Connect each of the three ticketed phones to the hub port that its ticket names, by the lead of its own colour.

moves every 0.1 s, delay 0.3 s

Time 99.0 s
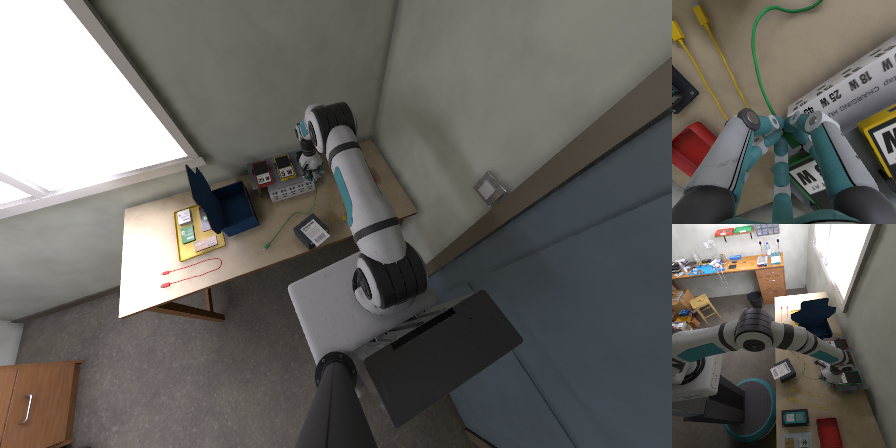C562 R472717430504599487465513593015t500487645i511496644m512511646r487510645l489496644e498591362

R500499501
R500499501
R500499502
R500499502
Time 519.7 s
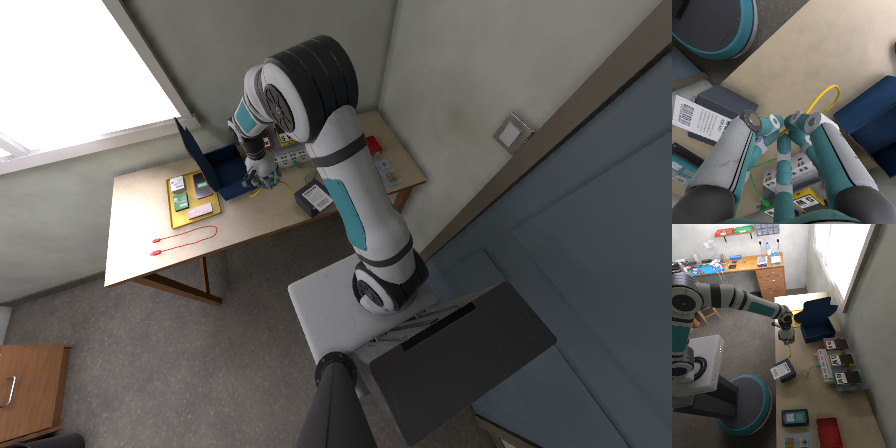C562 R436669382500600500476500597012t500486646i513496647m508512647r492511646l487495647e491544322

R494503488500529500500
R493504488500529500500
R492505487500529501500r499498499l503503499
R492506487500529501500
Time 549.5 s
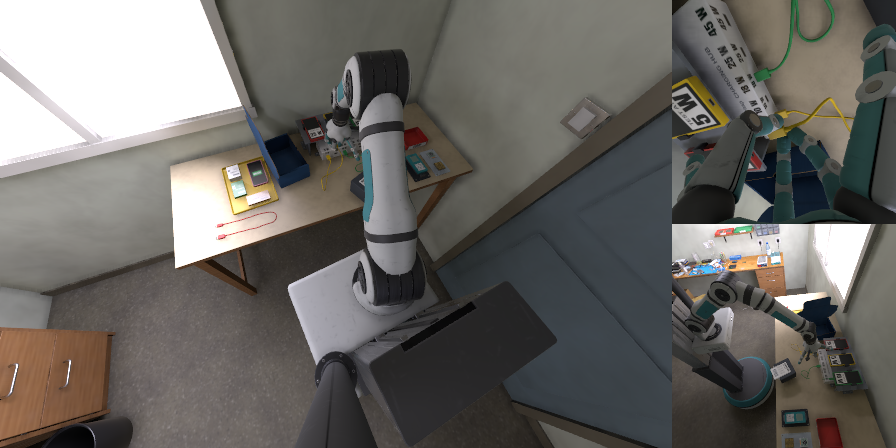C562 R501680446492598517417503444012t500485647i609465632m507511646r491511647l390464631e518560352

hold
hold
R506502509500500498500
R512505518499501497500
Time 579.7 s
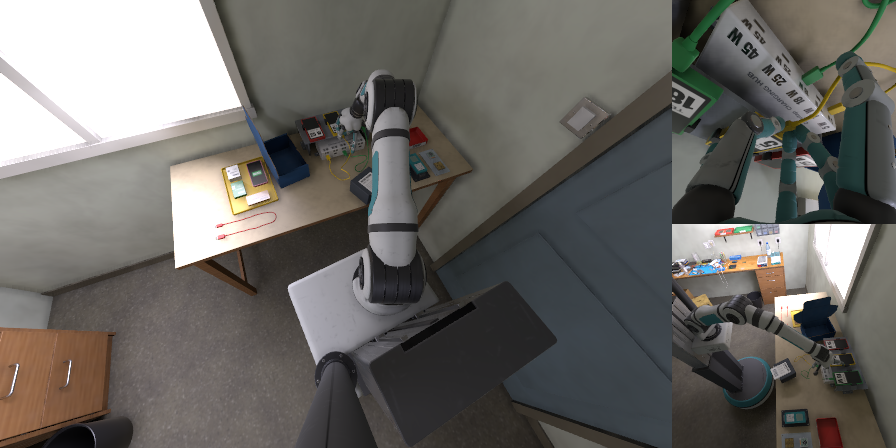C562 R507683467466591524409474467009t500489646i590471645m513509648r502510643l410471644e527577363

hold
hold
R494502503502501501500
R494502503503503501500
R494502503504503502500
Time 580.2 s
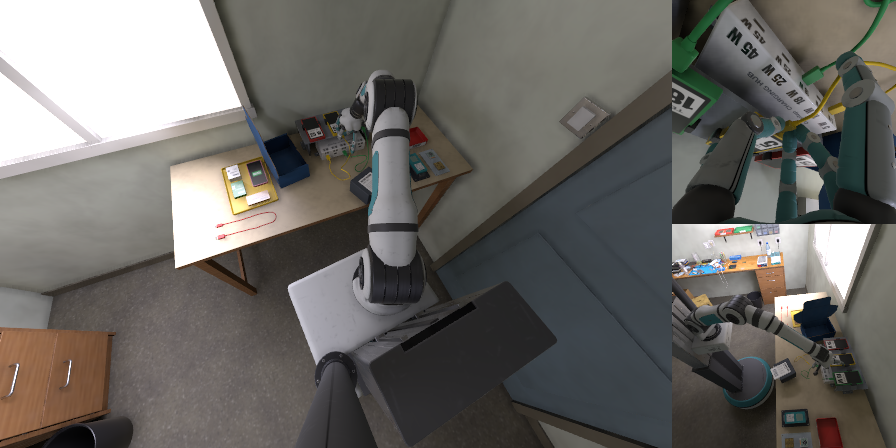C562 R507683467466591524409474467009t500489646i590471645m513509648r502510643l410471644e527577363

R494501503504503502500
R495500503504503502500t500521486
R495500503504502502500
R495500503503502501500
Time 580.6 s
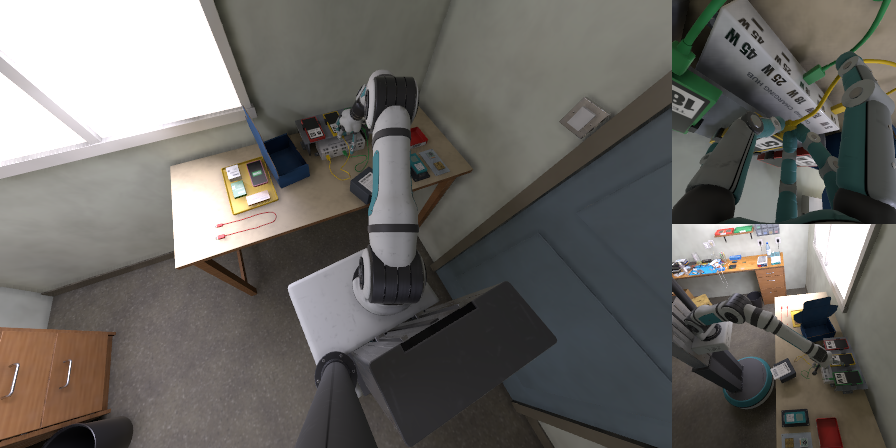C562 R507683467465589529408474470009t500489646i590471645m514509648r502510643l410471644e527575362

hold
hold
hold
R494499505501501500500
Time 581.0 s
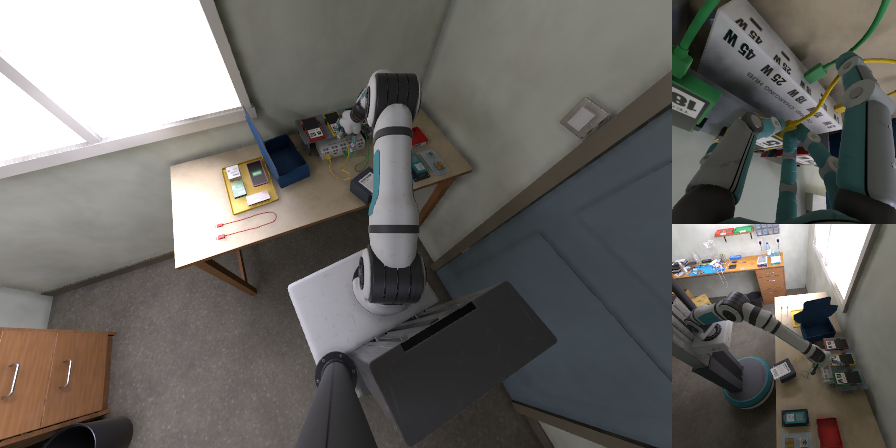C562 R507684467465588533408474472009t500489646i590471645m514509648r502510643l410471644e528573361

hold
R494499506501502501500
hold
hold
hold
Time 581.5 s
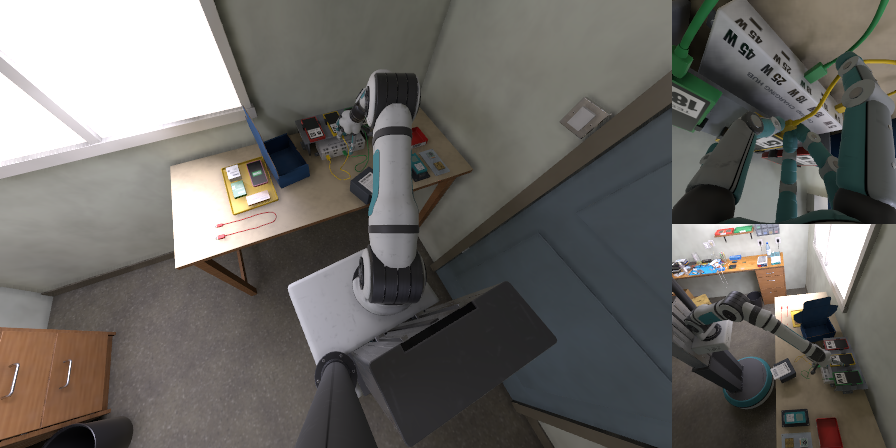C562 R507683467466588534407474473009t500489646i590471645m514509648r503510642l410471644e527573361

Rt500520487m481485486r502487493
R495499504t500510492i508498496m487492491r498493497l492498496
Rt500495498i516495491m496504496r490505502l482494490
Rt500487501i518494488m503509499r485511504l483495489
Rt500487502i515495489m503511500r485512504l488496491
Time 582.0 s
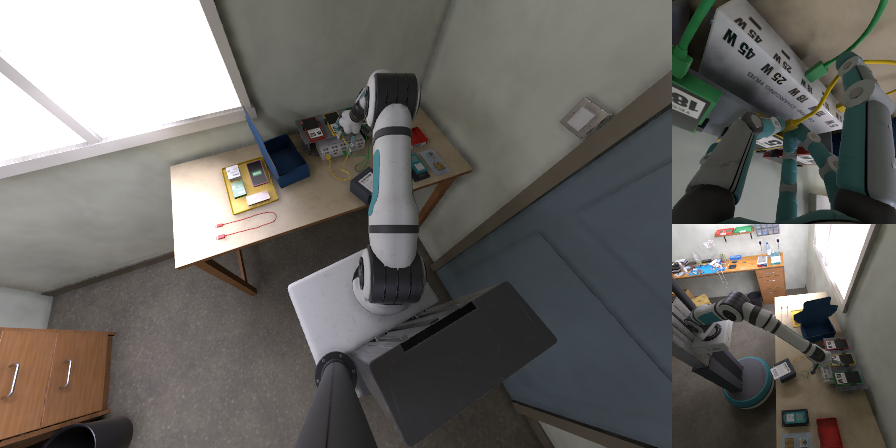C562 R507683468466587534407474475010t500488646i591470644m514509648r503510642l409470644e527573361

Rt500487503i510497492m502509501r484515507l492498493
Rt500491502i506498495r483515508l491497492
Rt500497501r482516509
Rt500501500r490507504l497499497
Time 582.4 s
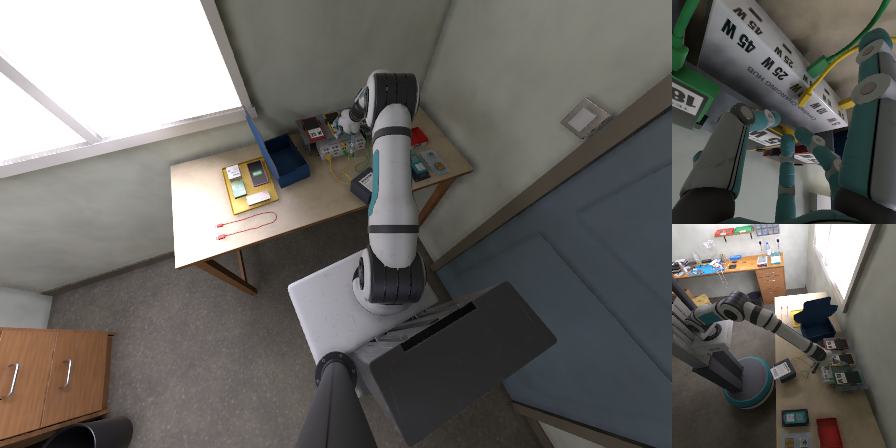C562 R506683468466587535407473474023t500477646i609465633m515517646r497512640l395466636e528573361

R500498498t500503499m499498499r501497499
R500497498t500508496i498501502m496494497r508489495l503501502
R500497497t500513494i494502505m493490495r512486493l506502505
R501495497t500514493i493502506m494491495r510488493l506502505
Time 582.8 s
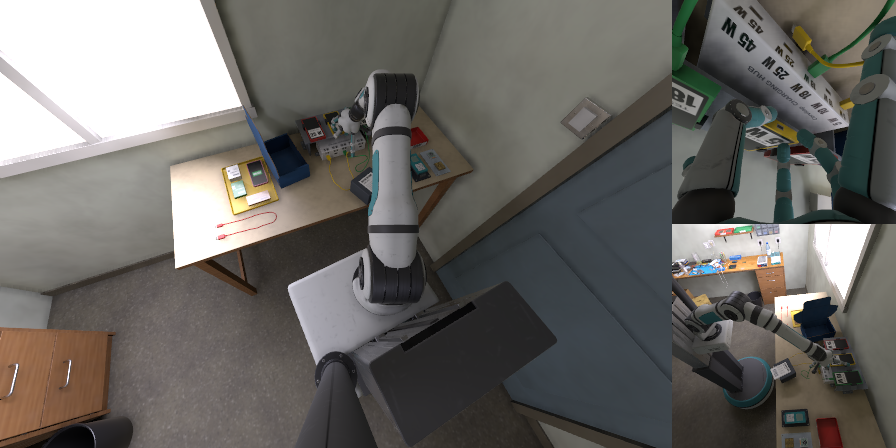C562 R506683468465587535407473474040t500473647i613463629m514520646r480525648l387464629e527573361

R501494496t500508496i494502505m496494497r505493496l506502505
R501495496t500491505i505498496m506508504r495507504l495498496
R501495496
R501495497
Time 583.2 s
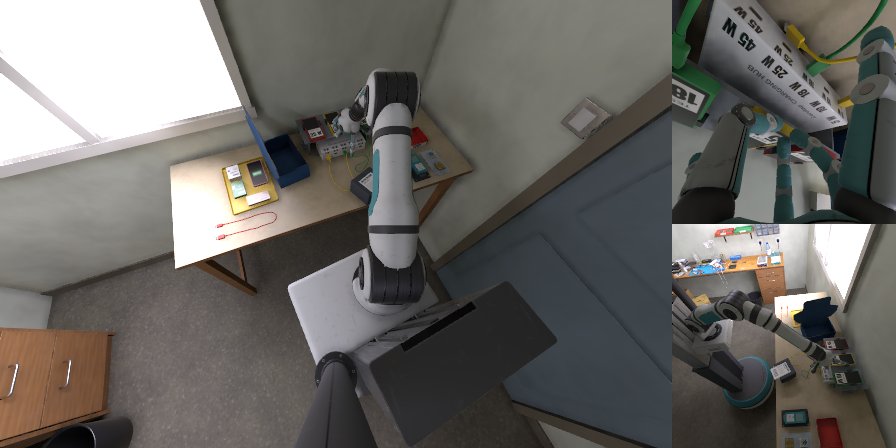C562 R506682468465587535407473474013t500486640i607465634m508512642r491512642l393465634e528572360

hold
Rm501501501
hold
hold
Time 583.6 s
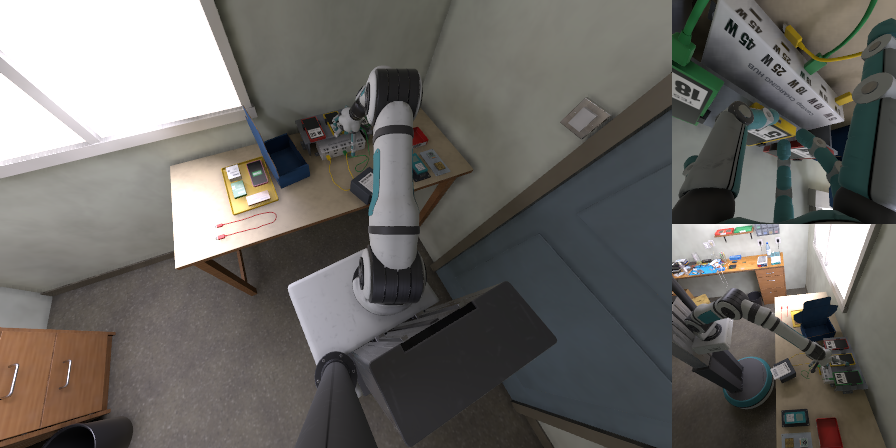C562 R506680467465587535407473474034t500475646i613463629m515520647r485520646l387463629e528570359

hold
R502491494498498496500
R505483489495496492500
R507481483492496490500
R509486478490496489500
R510493473490496488500
R510498468490495488500
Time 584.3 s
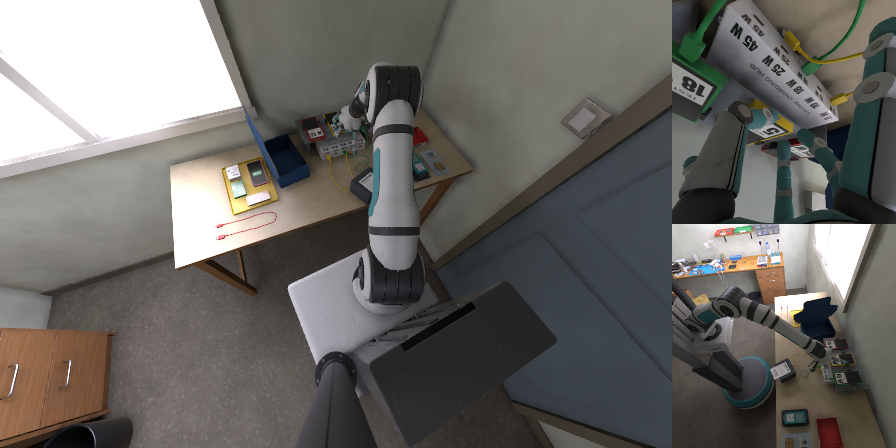C562 R508676464471591529406479472034t500475646i613463629m515520647r485520646l387463629e527566357

R511502466490495489500
R511502466490496489500
R510503469490497489500
R508502474492498491500
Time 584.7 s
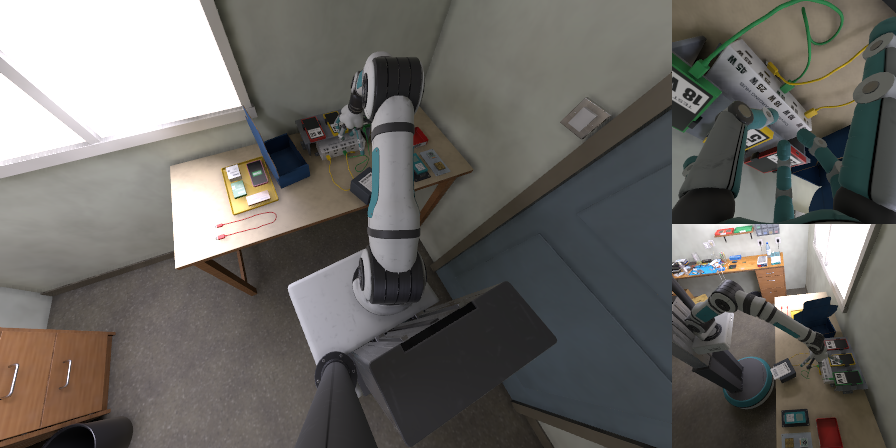C562 R512674451485598514406491468034t500475646i613463629m515520647r485520646l387463629e525561353

R505501484495499495500
R502500493498499498500
hold
hold
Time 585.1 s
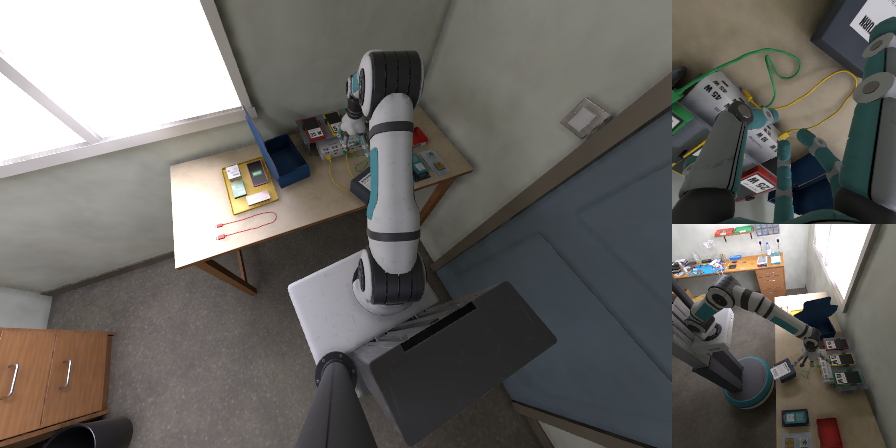C562 R517676439499600501406499465034t500475646i613463629m515520647r485520646l387463629e523559351

Rt500499500
Rt500490503i496501503m505508503r495508503l504501503
Rt500470506i488504509m518525506r482525506l512504509
Rt500452504i479507514m530542503r470541503l521507514
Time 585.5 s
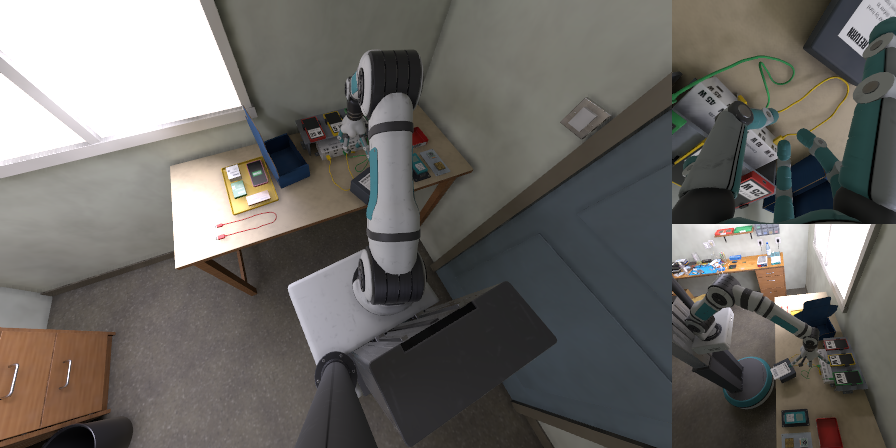C562 R517676438500600500407500464034t500475646i613463629m515520647r485520646l387463629e523559351

Rt500447498i478507514m532544497r468544498l522507514
Rt500465495i483506509m523531494r477532494
Rt500480495i491503505
Rt500492497
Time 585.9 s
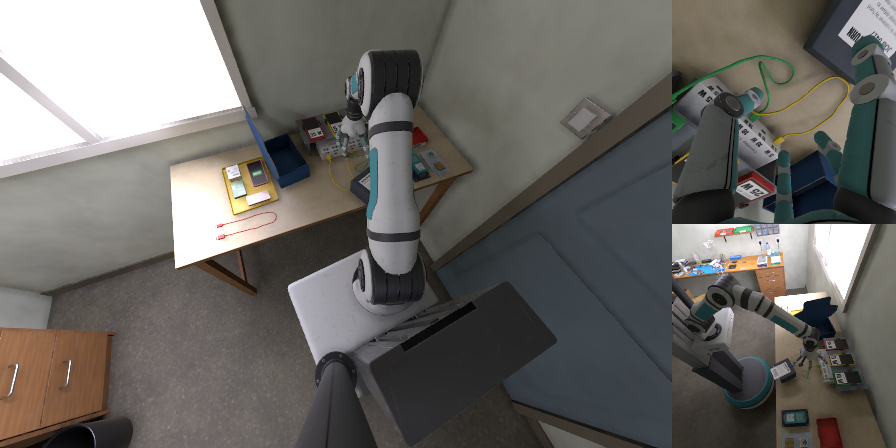C562 R517676438500600500407500464124t500429652i595469642m541557652r459556652l405469642e523559351

Rr498502499l502501500
Rt500505500i497501501m500500499r500499500l503501500
R500499499t500511500i494502500m497497500r503496500l505502500
Rt500512500i492503500m495494500r505493500l508503500
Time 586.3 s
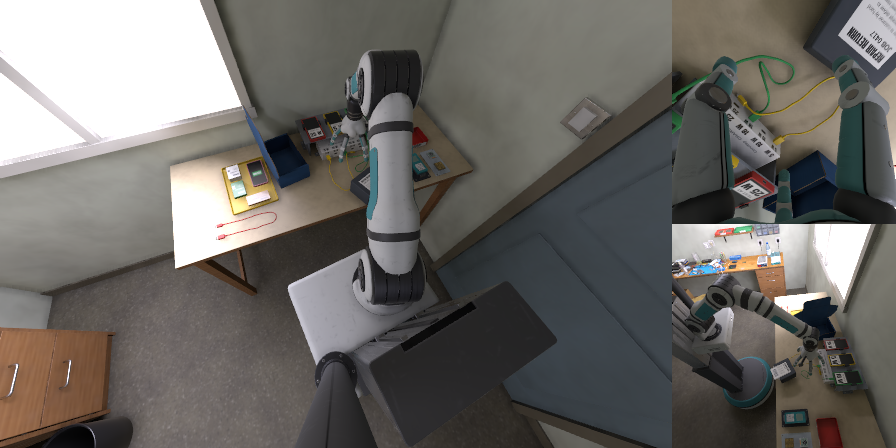C562 R517676438500600500407500464158t500409647i586472647m552572647r447573647l414472647e523559351

Rt500509500i491503500m494492500r506492500l509503500
Rt500507499i491503499m494491499r506492499l510503499
Ri490503499m494491499r506492499l510503499
Rt500504500i490503500m494492500r506491500l510503500
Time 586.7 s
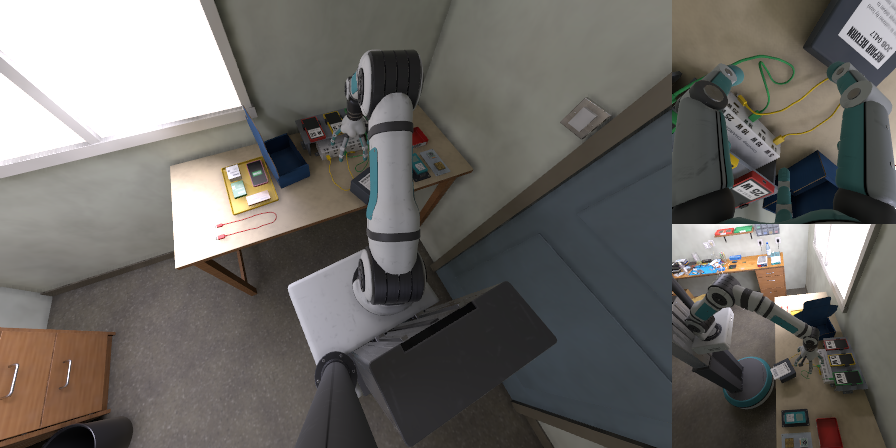C562 R517676438500600500407500464144t500422647i577475647m548566647r452566647l423475647e523559351

Rt500505500i490503500m494492500r506491500l510503500
Rt500506500i490503500m494491500r507491500l511504500
Rt500507500i489504500m493490500r507491500l511504500
Rt500508500i489504500m493490500r507491500l511504500
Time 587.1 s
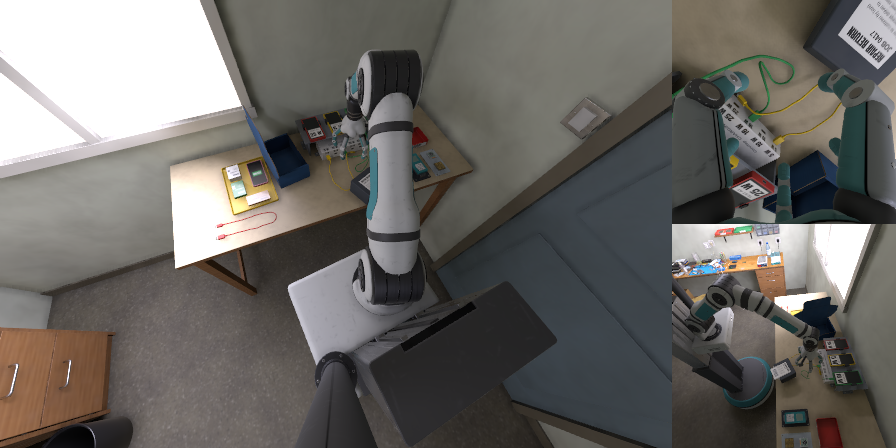C562 R517676438500600500407500464124t500428647i566479647m540556647r459555647l435479647e523559351

Rt500508500i489504500m493490500r507490500l511504500
Rt500508500i489504500m493491500r507490500l511504500
Rt500508500i489504500m493491500r507490500l511504500
Rt500509500i488503500m493490500r507490500l512503500
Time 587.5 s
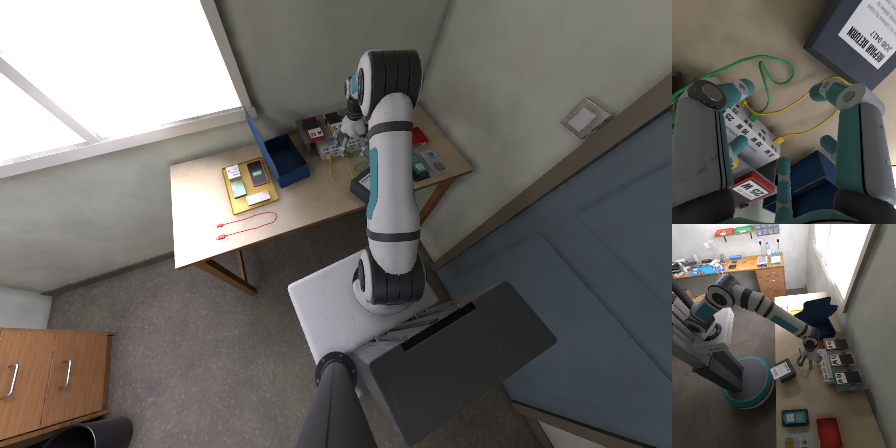C562 R517676438500600500407500464099t500438647i553483647m532544647r468545647l448483647e523559351

Rt500510500i488503500m493490500r507490500l512503500
Rt500510500i488503500m493490500r507490500l512503500
Rt500511500i489504500m493491500r507491500l511504500
Rt500511500i489504500m493490500r507491500l511504500
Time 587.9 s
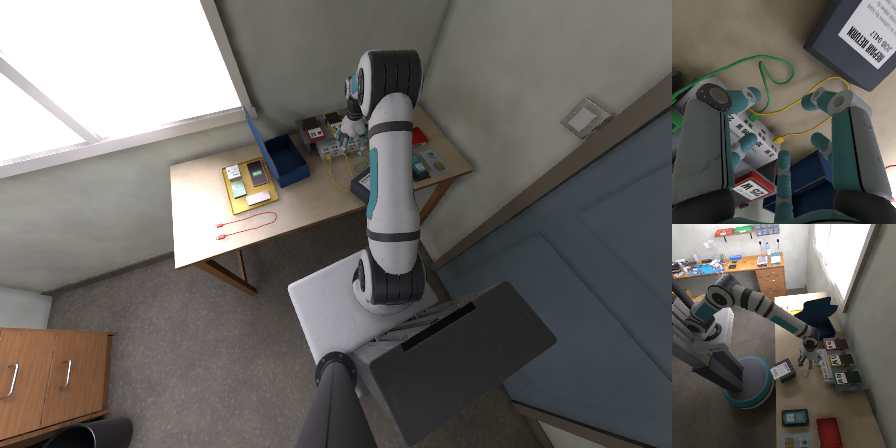C562 R517676438500600500407500464073t500448647i540487647m524533647r476533647l461487647e523559351

Rt500511500i489504500m493490500r507490500l511504500
Rt500511500i494502500m497495500r503495500l505502500
Rt500511500i494502500m497496500r503495500l505502500
Rt500511500
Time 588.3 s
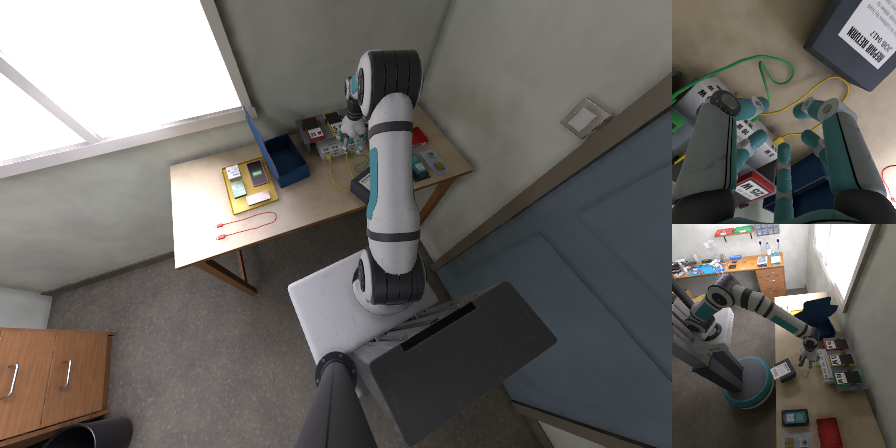C562 R517676438500600500407500464050t500460647i528491647m517524647r483524647l472491647e523559351

Rt500504498i493502497m495494497r505494497l507502497
Rt500515492i477507487m486481487r514481487l523507487
Rt500502500i501500500m499500500r500501500l500499500
Ri506498503m503505503l494498503
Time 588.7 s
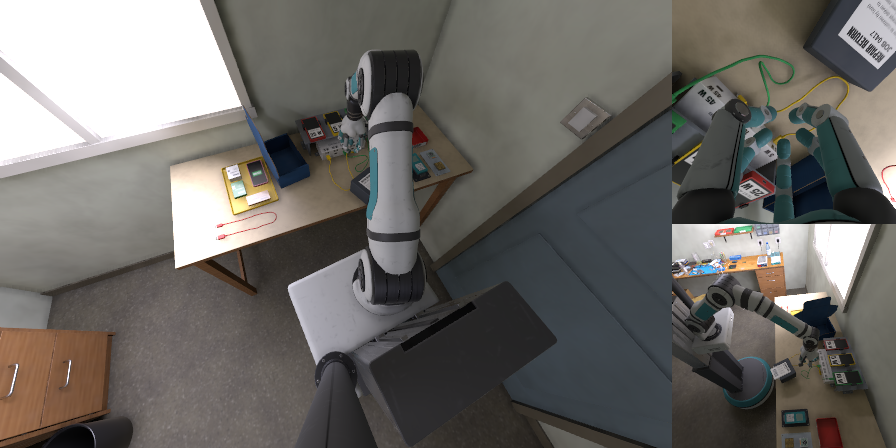C562 R517676438500600500407500464031t500474646i521493647m513518647r487517647l479493647e523559351

Rt500497504r494509505
Rt500505498i492503496m496493496r505493496l507503496
Rt500501501i502500501m502502501r499501501l498500501
Rt500499501m502502501
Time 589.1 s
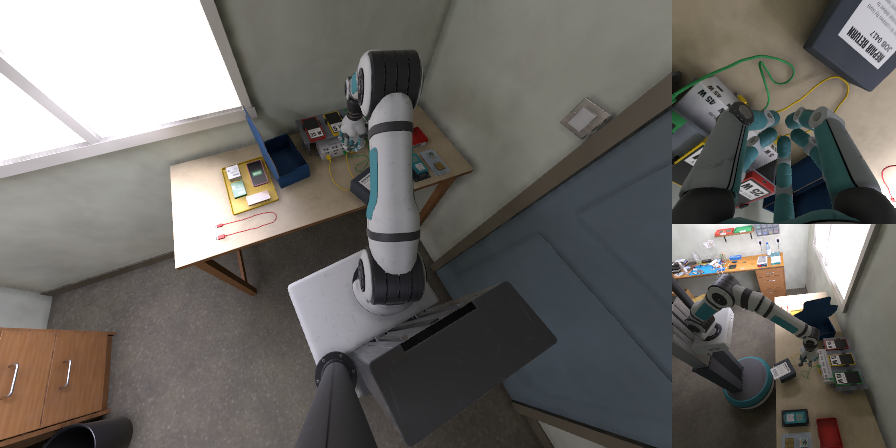C562 R517676438500600500407500464026t500477646i519493646m511516646r488516646l481493646e523559351

hold
R500500499i503499501r498503501l497499501
hold
R500500499
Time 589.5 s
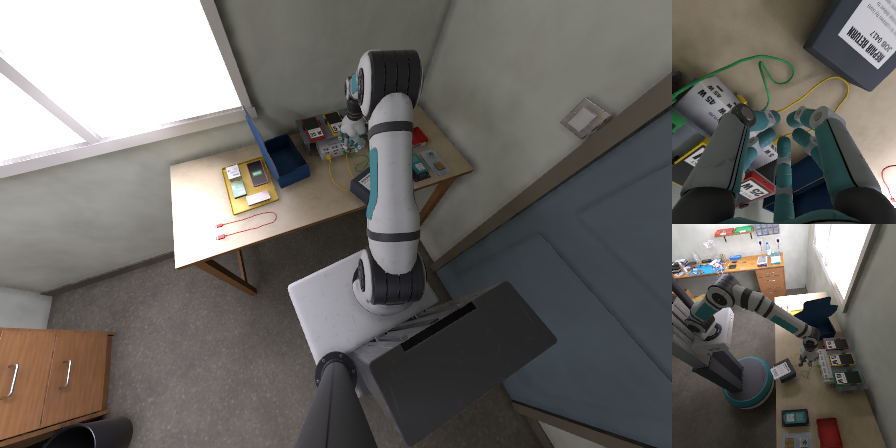C562 R517676438500600500407500464025t500478647i519494646m512516646r489516646l481494646e523559351

hold
R500500498501501500500
R500501498
hold
R500501499
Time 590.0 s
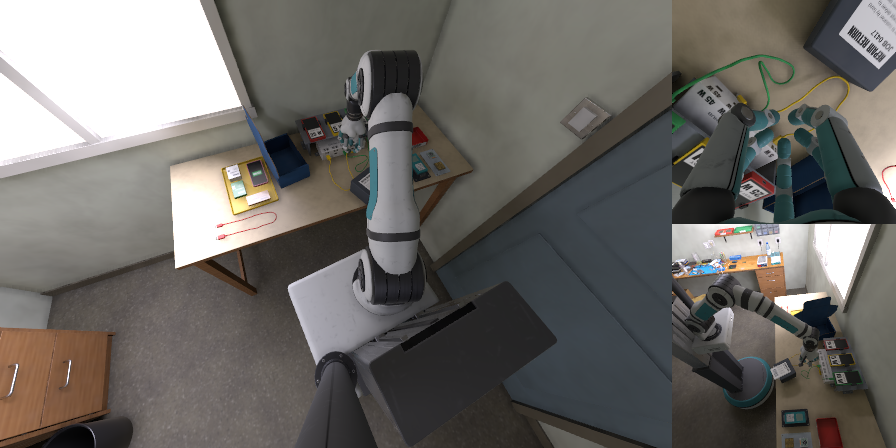C562 R517676438500600501406500465028t500478647i521493647m513517646r487518646l479493647e523559352

R500501499
R500501498
R500501498501500501500
R500501498
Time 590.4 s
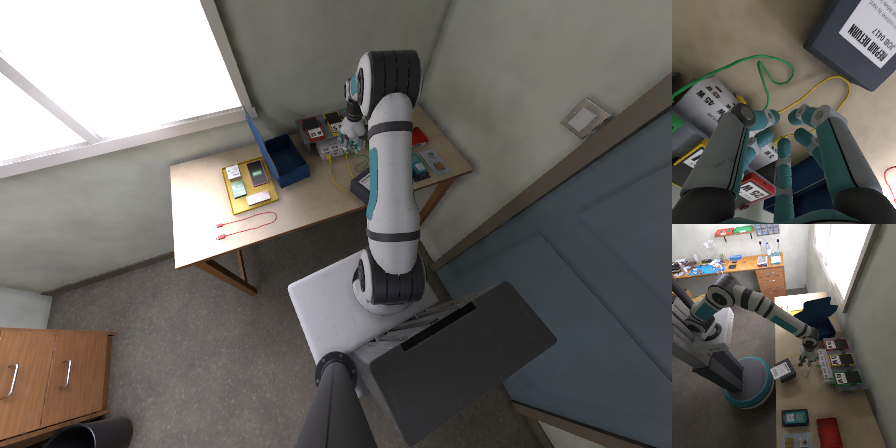C562 R516677438500600501406500465028t500478647i521493647m513517646r487518646l479493647e523559352

R501502498
R501502498501501500500
R500502498
R500502499
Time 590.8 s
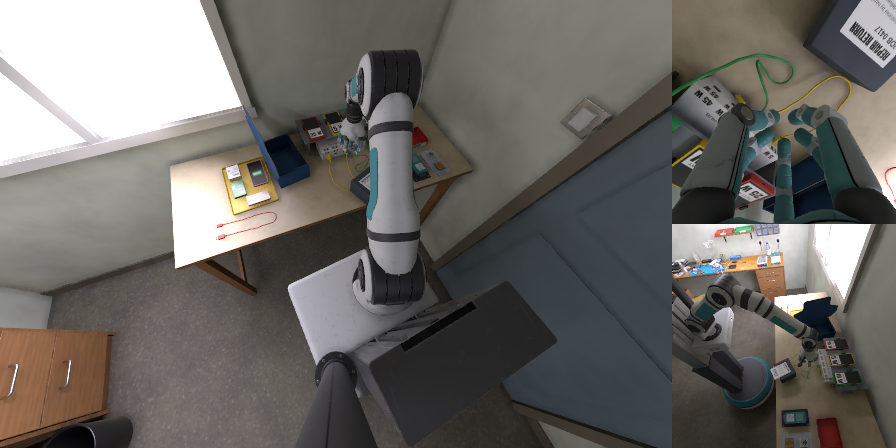C562 R516678438499600502406500465028t500478647i521493647m513517646r487518646l479493647e523559351

R500502499
R500503498501501500500
R500503498
R500503498501500501500
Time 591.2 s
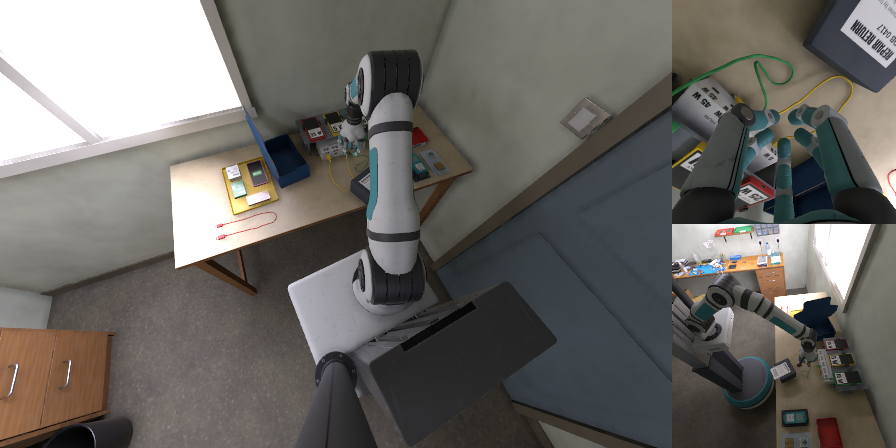C562 R516679438499600503406500466028t500478647i521493647m513517646r487518646l479493647e523559352

R500503498501500501500
R500503497501501500500
R500503497501501500500
R500504498
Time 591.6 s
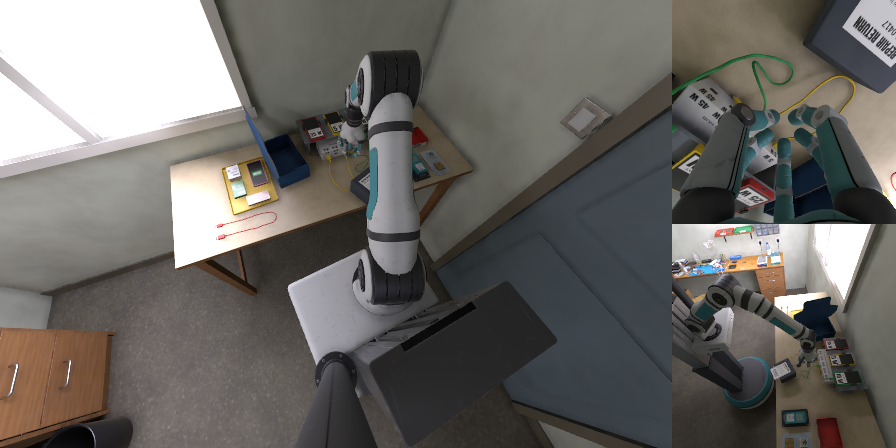C562 R516681437498600504406500467028t500478647i521493647m513517646r487518646l479493647e523559351

R500504498501501501500
R500504498502501501500
R500504497
R500505497
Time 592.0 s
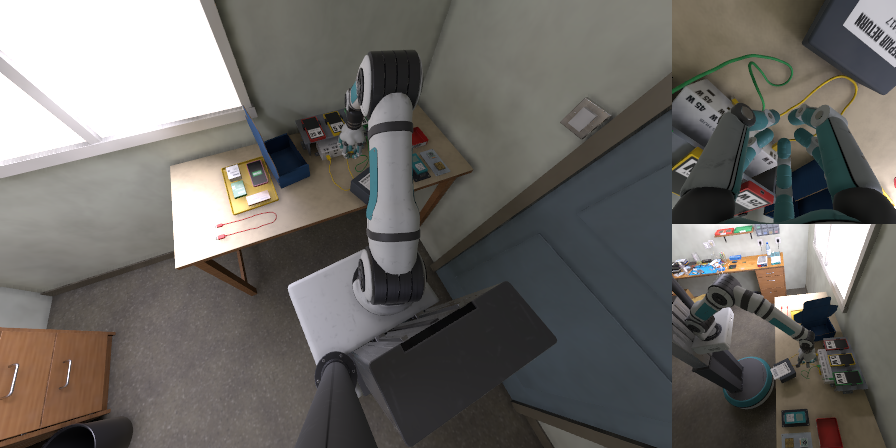C562 R516683437498600506405500468028t500478647i521493647m513517646r487518646l479493647e523559352

R499505497501501500500
R499505498502501500500
R500505498502501501500
R500505497
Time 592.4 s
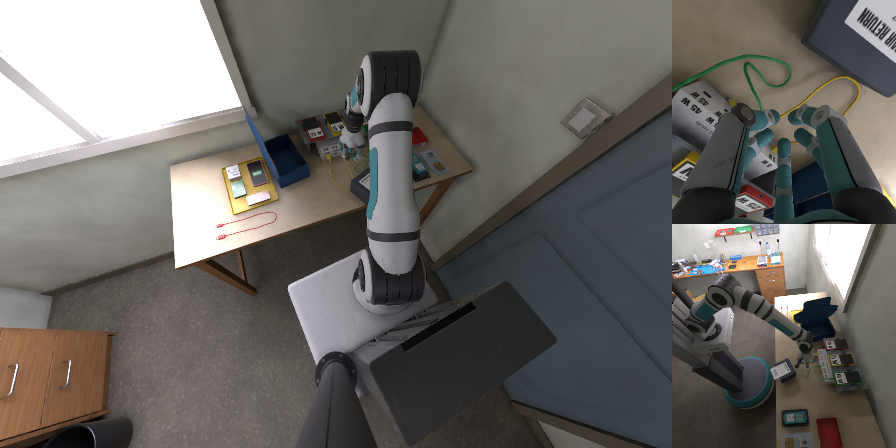C562 R516685436498600507405500469028t500478647i521493647m513517646r487518646l479493647e523559352

R500506497501501500500
R499506497502501500500
R499506497502501501500
R500506497502501501500
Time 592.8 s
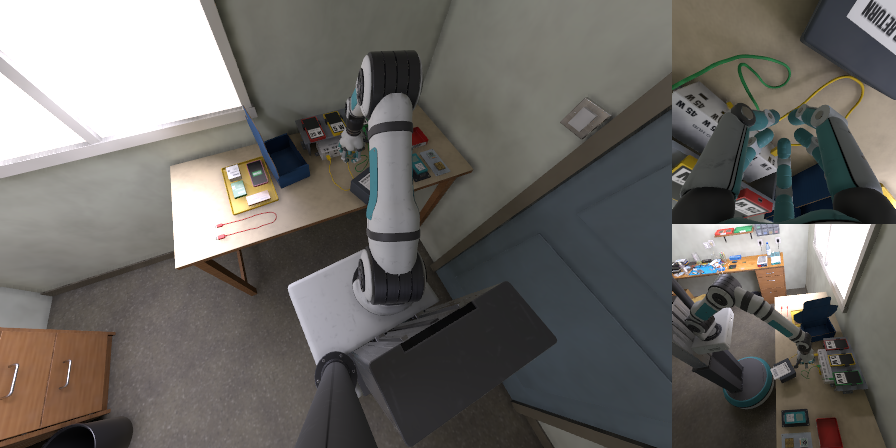C562 R515688435497600509404500470028t500478647i521493647m513517646r487518646l479493647e523559352

R500507497502501501500
R500507496502501500500
R500507497502501500500
hold
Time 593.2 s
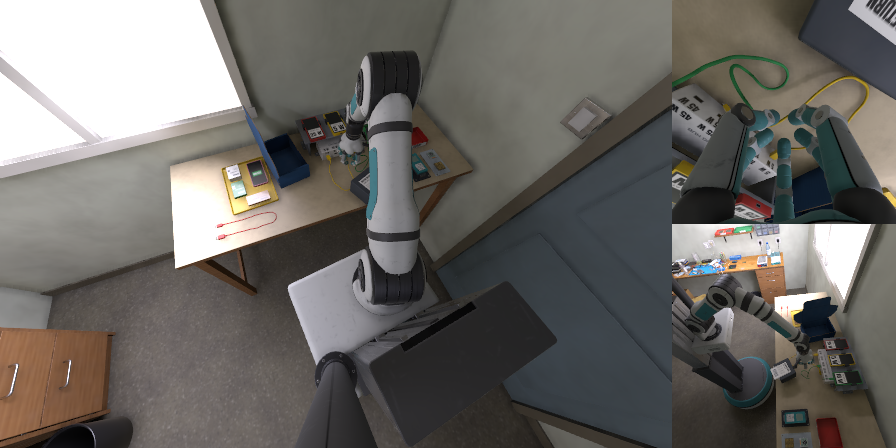C562 R515691435496599512404500472028t500478647i521493647m513517646r487518646l479493647e523560352

hold
R500499499
hold
hold
